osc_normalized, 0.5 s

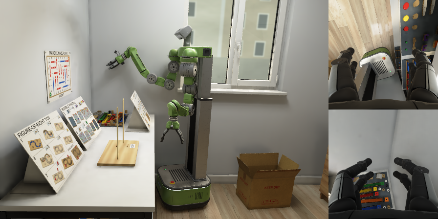R 651 -360 1228, 77 -27 -58, -33 -95 0, 50, tips 18 -33 146, 18 33 147, -18 33 147, -18 -33 147. L 246 397 751, 0 0 -100, 91 -41 0, 126, tips 18 74 147, 18 -74 147, -18 -74 147, -18 74 147. Base. Camera 736 1974 1350, -25 -94 -22, -97 25 4

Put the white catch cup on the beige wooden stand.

[0.230, -0.002, -0.659, 0.003, 0.026, 0.087, 0.21, 0.000, 0.000, 0.000, 0.000, 0.000, 0.000, 0.000, 0.000, 0.000, 0.000, 0.000, 0.000, 0.000, 0.000, 0.000, 0.000, 0.000, 0.000, -1.00, 0.000, 0.000, 0.000, 0.000, 0.000, 0.000, 0.000, 0.000, 0.000, 0.000, 0.000, 0.000, 0.000, 0.000, 0.000]
